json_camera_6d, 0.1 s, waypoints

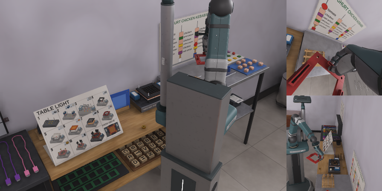R 390 -271 1638, 10 89 45, 6 -45 89, 5, tips 16 36 124, 22 56 125, 4 56 125. Base. Camera 1033, -3 -84 -54
{"arm": {"position": [0.390, -0.271, 1.638], "rotation": [-0.994, 0.060, 0.095, 0.057, -0.452, 0.890], "gripper": 0.005, "thumb": [0.016, 0.036, 0.124], "index": [0.022, 0.056, 0.125], "middle": [0.004, 0.056, 0.125]}, "base": [0.000, 0.000, 0.000]}

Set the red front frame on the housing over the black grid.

{"arm": {"position": [0.390, -0.271, 1.635], "rotation": [-0.993, 0.051, 0.103, 0.069, -0.452, 0.889], "gripper": 0.000, "thumb": [0.020, 0.063, 0.112], "index": [0.020, 0.040, 0.118], "middle": [0.005, 0.049, 0.121]}, "base": [0.029, 0.000, 0.031]}
